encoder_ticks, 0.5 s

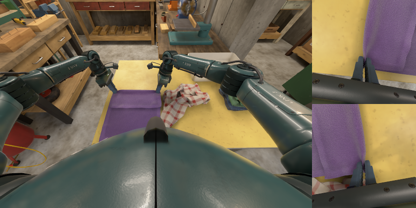R joints 75 9 -90 51 -83 74 -50, 550 -12 842, -13 27 -95, 99 1 -13, 7. L joints 71 38 -82 60 -83 81 -69, 548 253 843, -13 -28 -95, -99 -1 14, 7. Torso joints 405. Base. Head 0 54. Camera 102 0 1323, 58 0 -81, 0 -100 0
2902,2146,1026,2626,1106,2894,1477,7,2855,2476,1119,2729,1099,2968,1259,7,405,0,0,2048,2047,2666

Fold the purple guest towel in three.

2937,2263,1045,2854,1083,2847,1571,7,2878,2586,1143,2925,1089,2946,1339,7,405,0,0,2048,2047,2665
